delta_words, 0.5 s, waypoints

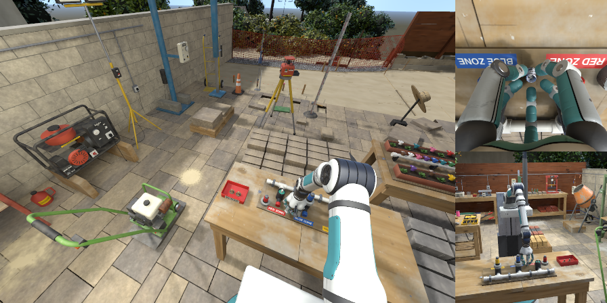R 384 949 489, 0 100 0, -22 0 98, 31, tips 0 -23 147, 23 -7 147, 14 19 147, -14 19 147, -22 -7 147. Base. Camera 981, 0 69 72, 100 0 0

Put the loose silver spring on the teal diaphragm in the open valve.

R down 10 tipaway 0 close 31t500510498i488504498m493490497r507490498l513504498 B500500500
